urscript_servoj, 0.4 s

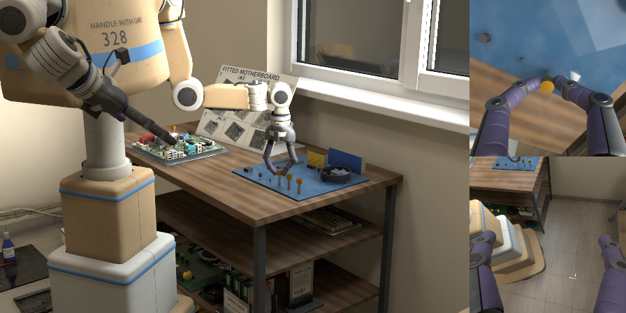R joints 24 90 -24 118 -52 34 153, 324 -312 369, 19 74 -65, 93 -35 -12, 126, tips 0 -74 146, 0 74 147. L joints 6 3 26 88 -4 -95 158, 323 421 53, 0 0 -100, 100 0 0, 12, tips 0 14 146, 0 -15 146. Torso joints 627. Base. Camera 921 -1224 651, -39 87 -30, 91 41 -1
servoj([0.4140, 1.5692, -0.4165, 2.0516, -0.8998, 0.5948, 2.6737]) # right
rq_move(0) # right
set_thumb([0.000, -0.074, 0.146]) # right
set_index([0.000, 0.074, 0.147]) # right
servoj([0.1099, 0.0480, 0.4569, 1.5379, -0.0774, -1.6526, 2.7563]) # left
rq_move(230) # left
set_thumb([0.000, 0.014, 0.146]) # left
set_index([0.000, -0.015, 0.146]) # left
set_torso([0.627])
set_base([0.000, 0.000, 0.0000])

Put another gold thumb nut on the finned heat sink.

servoj([0.1109, 0.0434, 0.4588, 1.6101, -0.0715, -1.7237, 2.7485]) # left
rq_move(255) # left
set_thumb([0.000, 0.008, 0.144]) # left
set_index([0.000, -0.005, 0.143]) # left
